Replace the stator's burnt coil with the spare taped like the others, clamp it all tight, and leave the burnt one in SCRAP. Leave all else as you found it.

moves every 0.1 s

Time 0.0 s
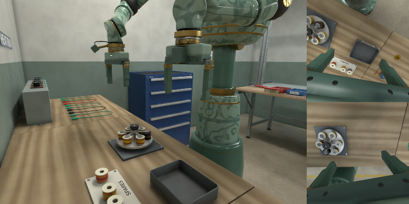C513 R463531435501600501430500572109e469438496 L523529367500600500571500429110e588463396

hold
Le502500496
Le504500490
Le506499486
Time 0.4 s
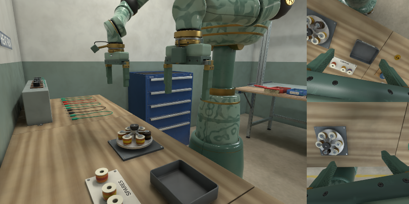C513 R463531435501600501430500572109e469438496 L523529367500600500571500429110e589463394

hold
hold
hold
hold
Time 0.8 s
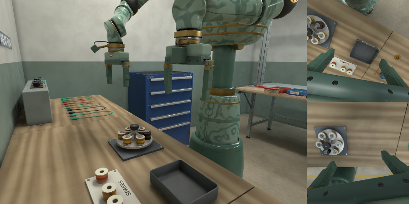C513 R463531435501600501430500572109e469438496 L523529367500600500571500429110e590463392

B501500496
B503499485
B507497470
B511496455
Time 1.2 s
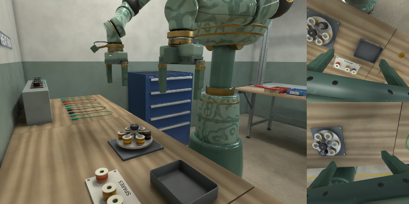C513 R462531439501600501433500574109e470438500 L518529369500600500568500426110e586463391

B513495444
B515494434
B516493428
B517493424
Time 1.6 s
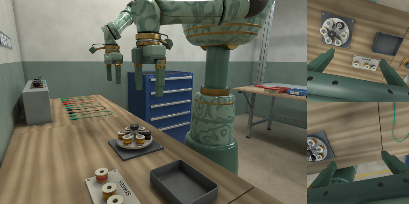C513 R454531461501600500450500587109e474438516 L494529381500600500551500414110e568463388

B517493425
B517493429
B515494437
R501499500 B512495447
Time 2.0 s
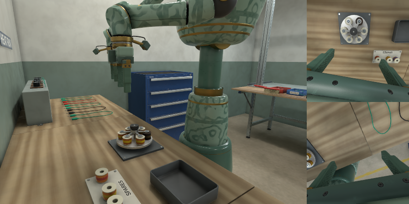C513 R450531483501600500468500595109e482438534 L474529396500600500533500406110e548463389

B509497459
B506498473
hold
hold
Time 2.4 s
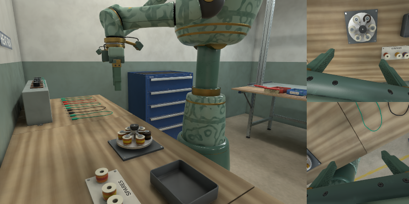C513 R451531491501600500475500597109e486438541 L469529402500600500526500404110e539463391

hold
hold
hold
hold
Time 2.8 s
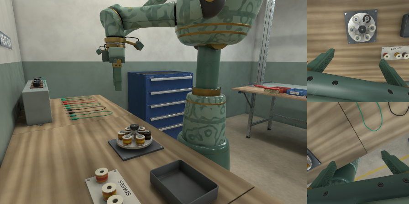C513 R451531490501600500475500597109e486438541 L469529402500600500527500404110e540463391

R500497494500501500494 L502498500500515500496
R501493486500501500479 L504496500500531500490
R501487474500502500500 L506494500500544500500
R500483465500503500482 L507493500500552500495
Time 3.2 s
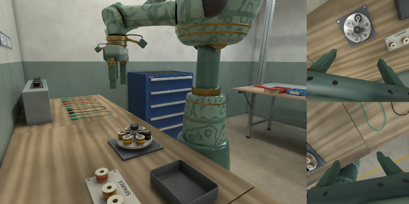C513 R451527483501600500477500597074e485438538 L471527402500600500479500402095e540463387

R500479457500503501500 L508493500500555500500
R501478454500504501485 L507493501500556500494
R501478455500504500500 L507493501500556500500
R500481460500503500494 L507492501500556500494
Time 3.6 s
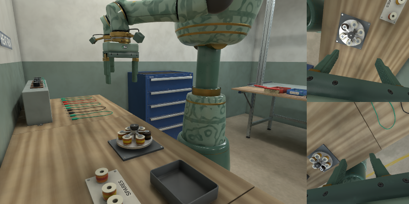C513 R451519465500600500482500598049e480438527 L474524403499600500415499447083e541463379

R500486471500502500500 L508493501500556499500
R500490481 L507493501500556499494
R501495491499501500500 L507493501500557500500
L508492502501557500494
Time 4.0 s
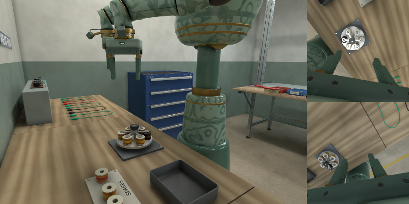C513 R451515458500600500484500599049e478438521 L477521403500600500403500526071e540460370

L508492501501556500500
L507492501500556500495
L507493501500556500500
L507493501500556500494
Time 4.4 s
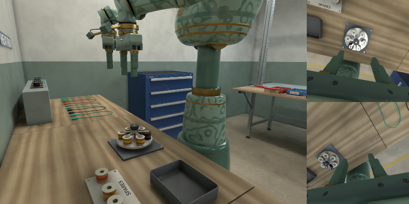C513 R451515458500600500484500599049e478438521 L480518404500600500453500588060e538457363

L508493501500556500500
L508493501500555500496
L506494501500549500500e497494492
L505495501500539500500e498496495
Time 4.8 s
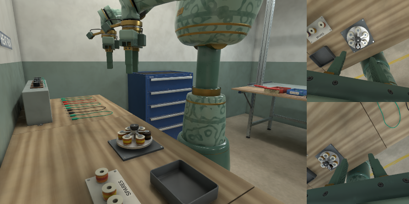C513 R451515458500600500484500599049e478438521 L483516404500600500524500597056e537453357

L503497500500523500500e499498497
hold
hold
hold
R500501500 L501501500
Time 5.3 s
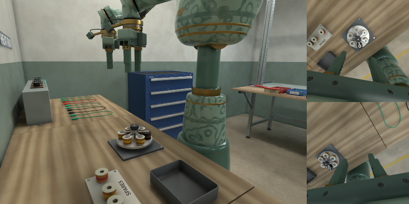C513 R451515458500600500484500599049e478438521 L483515404500600500537500593056e537453357

R500505500e500505499 L501505500e496502497
R501511500e501513500 L500511500e493506495
R501517500e501521500 L500517500e493512495
R500522500e502525499 L500522500e494516496
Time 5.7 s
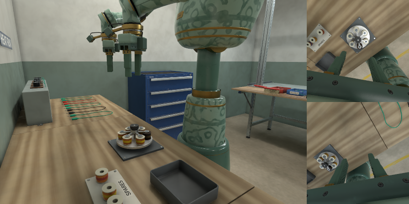C513 R451519458500600500484500599049e478443521 L483519404500600500537500593056e535455355

R500527500e503527498 L500526500e495518498
R501526500e503526498 L500526500e495518498
R500522500e502524499 L501523500e496518498
R500521500e501523500 L501521500e497518498
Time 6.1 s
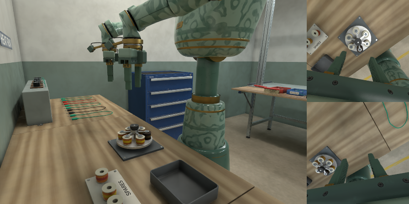C513 R451529458500600500484500599049e479454520 L483529404500600500537500593056e533463354

R501522500e501523500 L500520500e497519498
R501520500e500523500 L500519500e496519498
R500520501e500523500 L501520500e496519498
R500521501e501523500 L501521500e497519499
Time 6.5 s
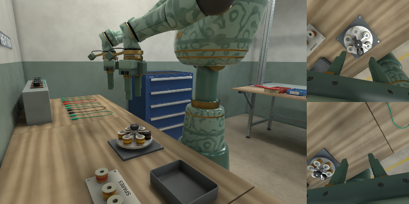C513 R451538457500600500484500599049e480463520 L483538404500600500537500593056e532471353

R501520500e500522500 L500520500e497518499
R501519500e500522500 L500520500e496518499
R500519500e500522500 L500520501e496518498
R500521500e500523500 L501520501e496519499
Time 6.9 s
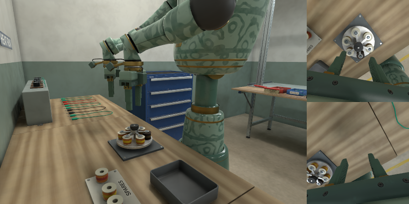C513 R451548458500600500484500599049e480473521 L483548404500600500537500593056e531478352

R500521500e500523500 L501520500e496519498
R500521500e500524500 L500521499e496519498
R500520500e500524500 L500521499e495518498
R500517500e499523501 L500518500e495517497
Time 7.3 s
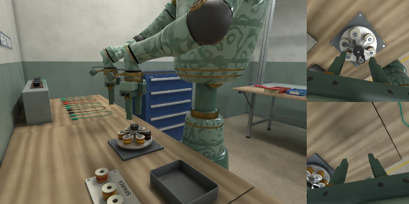C513 R451557458500600500484500599049e480482521 L483557404500600500537500593056e529486351

R500512501e499519502 L500512500e494514496
R501506501e499512502 L500505500e495506497
Le497500499
R501500499
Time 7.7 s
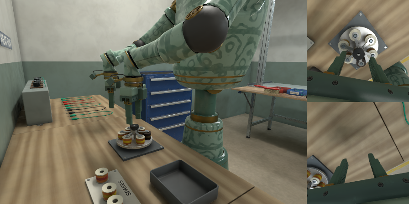C513 R451560458500600500484500599049e480488522 L483560404500600500537500593056e528489350

hold
hold
L500503501499510500500
L500505501499519500495
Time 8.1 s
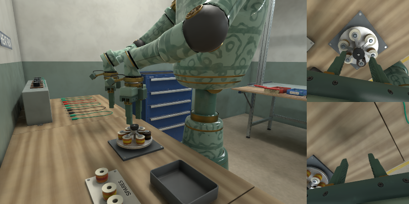C513 R451560458500600500484500599049e480487521 L483560404500600500541500591056e527489350

L501509501500524500500
L501512501500524499493
L501513500500515499500
L500512500500506500500
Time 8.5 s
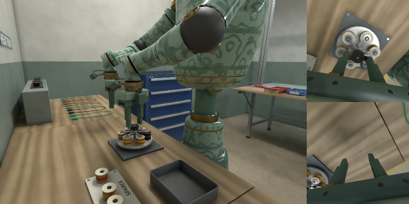C513 R451560458500600500484500599049e480488521 L483565404501600500567500575044e527489352

L501508500
L501503501500500500460
L500501500500499500460
L500501500500499500490
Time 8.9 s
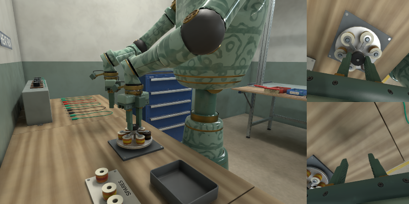C513 R451560458500600500484500599049e480487521 L483567404500600500567500574031e527490352

L500501500500500500490
L500501500500500500490
hold
L500501500500498500500
L500501500500490500500
L500501500500478500500
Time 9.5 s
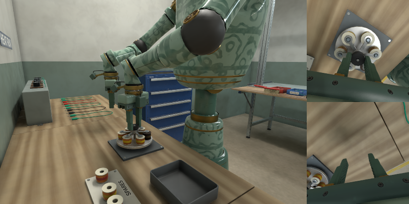C513 R451560458500600500484500599049e480488521 L483567404501600500560500580031e527490352

L500501500500462500500
L500501500500448500500
L500501500500441500500
L500501500500440500500
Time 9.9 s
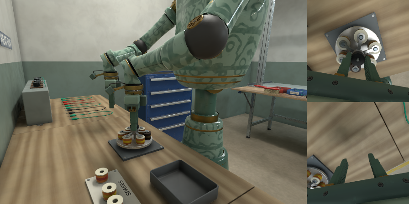C513 R451560458500600500484500599049e480488521 L483567404501600500503500600031e529493353

L500501500500440500500
L500501500500439500500e511511506
L500501500500439500500
L500501500500439500500
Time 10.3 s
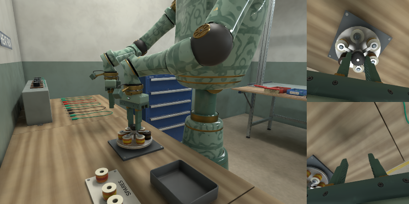C513 R451560458500600500484500599049e480488521 L483567405501600500419500559031e533496355

L500501500500440500500
L500501500500439500500
L500501500500439500500
L500501500500440500500
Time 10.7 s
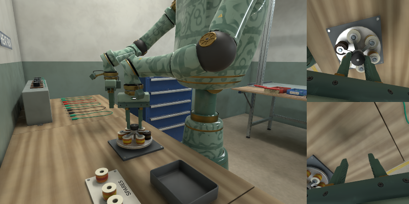C513 R451560458500600500484500599049e480488521 L483567405500600501403500477031e537500358

L501501500500440500500
L501501500500439500500
L501501500500439500500
L501501500500439500500
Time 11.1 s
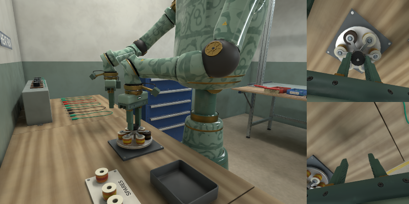C513 R451560458500600500484500599049e480488521 L483567405500600500453500412031e541504362

L501501500500440500500
L501501500500440500500
L501501500500439500500
L501501500500439500500
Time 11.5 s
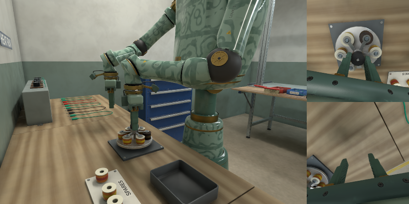C513 R451560458500600500484500599049e480488521 L483567404500600500537500407031e546508369

L501501500500439500500
L501501500500440500500
L501501500500440500500
L501501500500443500500
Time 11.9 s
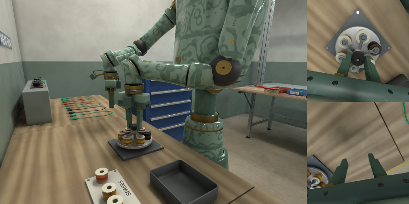C513 R451560458500600500484500599049e480488521 L483567404500600499590500457031e551512379

L501501500500463500500
L501501500500485500500
hold
hold
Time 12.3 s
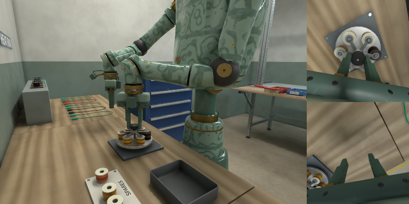C513 R451560458500600500484500599049e480488521 L483567404500600499599500488031e552513385

L500501500500501500513
L500501500500507500500
L499501500500527500500
L499500500500548500500
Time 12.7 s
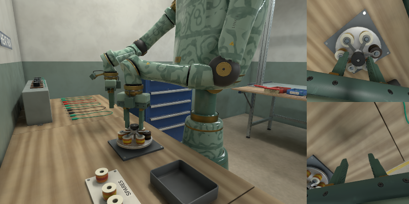C513 R451560458500600500484500599049e480488521 L483567405499600499593500463044e551512382

L500499500500559500500e488492469
L500499500500562500500
L500500500501562500500
L500500500501561499500
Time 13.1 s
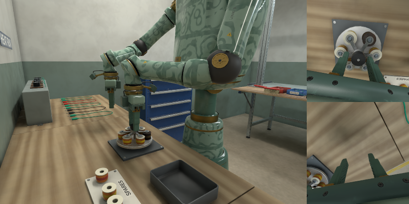C513 R451560458500600500484500599049e480488521 L483567405499600500530500405044e546509371

L501499500500561500500
L500499500500562500500
L500500500500561500500
L500500500500561500500
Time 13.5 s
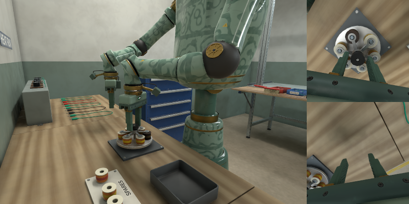C513 R451560458500600500484500599049e480488521 L483567405500600500446500416044e541505363

L501499500500561500500
L501499500500562500500
L500500500500562500500
L500500500500561500500
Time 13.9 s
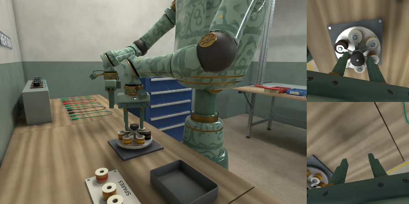C513 R451560458500600500484500599049e480488521 L483567404500600500402500478044e537500358

L500499500500561500500
L500499500500561500500
L500500500500562500500
L501500500500562500500
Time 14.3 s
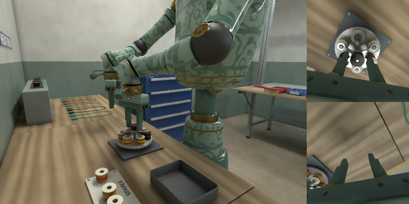C513 R451560458500600500484500599049e480488521 L483567404500600500429500570044e533496355

L501499500500561500500
L500499500500561500500
L500500500500561500500e494494497
L500500500500561500500
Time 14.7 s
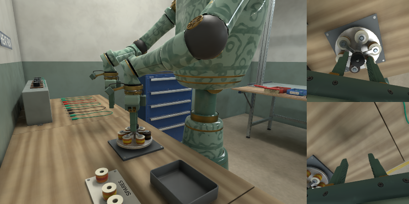C513 R451560458500600500484500599049e480488521 L483567405501600500509500600044e529493353

L500499500500561500500
L500499500500557500460
L500500500500535500460
L500500500500508500467
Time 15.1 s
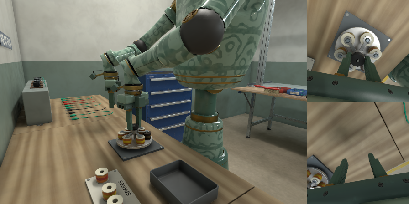C513 R451560458500600500484500599049e480488521 L483567405500600500566500575031e527490352

L500500499500475500500
L500500499500452500500
L500499499500441500500
L500499500500439500500
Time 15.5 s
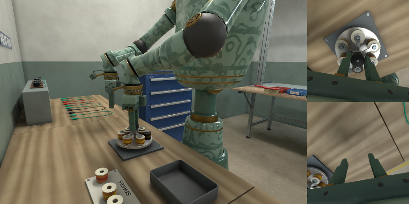C513 R451560458500600500484500599049e480488521 L483567405501600500506500600031e528492353

L500499500500439500500
L500499500500439500500e510510506
L500499500500439500500
L500499501500439500500
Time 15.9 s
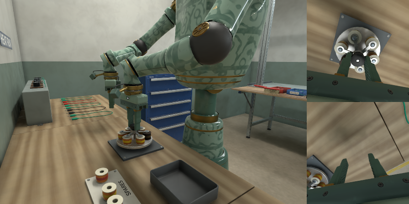C513 R451560458500600500484500599049e480488521 L483567404500600500427500568031e532496355

L500499501500439500500
L500499501500439500500
L500499501500439500500
L499498501500439500500
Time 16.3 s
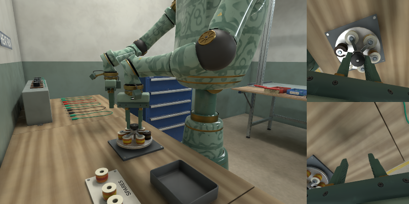C513 R451560458500600500484500599049e480488521 L483567404500600500401500487031e536499357

L499498501500439500500
L499498501500439500500
L499498501500439500500
L498498501500439500500
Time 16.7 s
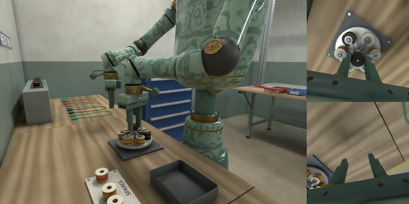C513 R451560458500600500484500599049e480488521 L483567404500600500447500415031e540503361

L498498501500439500500
L498498501500438500500
L498498500500438501500
L498497500500439501500
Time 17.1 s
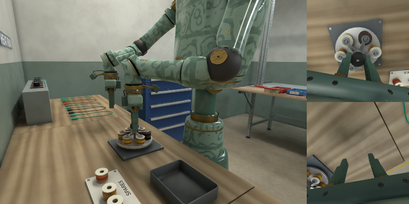C513 R451560458500600500484500599049e480488521 L483567405500600500532500405031e545507367

L498497500500439501500
L498497500500439500500
L498497499500439500500
L498497499500439500500
